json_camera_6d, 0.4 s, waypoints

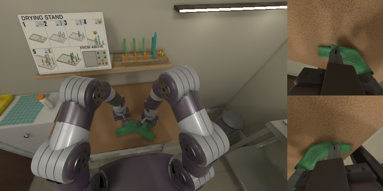R 38 196 726, -1 66 75, 83 43 -37, 3. L -135 175 743, 0 65 76, 94 -25 21, 3. Base. Camera 1539, 0 -66 -75
{"right": {"position": [0.038, 0.196, 0.726], "rotation": [0.564, -0.619, 0.546, 0.826, 0.428, -0.368], "gripper": 0.003}, "left": {"position": [-0.135, 0.175, 0.743], "rotation": [-0.327, -0.714, 0.619, 0.945, -0.250, 0.211], "gripper": 0.003}, "base": [0.000, 0.000, 0.000]}

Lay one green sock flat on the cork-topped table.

{"right": {"position": [0.036, 0.248, 0.734], "rotation": [0.563, -0.618, 0.548, 0.826, 0.425, -0.369], "gripper": 0.001}, "left": {"position": [-0.137, 0.229, 0.751], "rotation": [-0.327, -0.708, 0.626, 0.945, -0.248, 0.213], "gripper": 0.002}, "base": [0.000, 0.000, 0.000]}
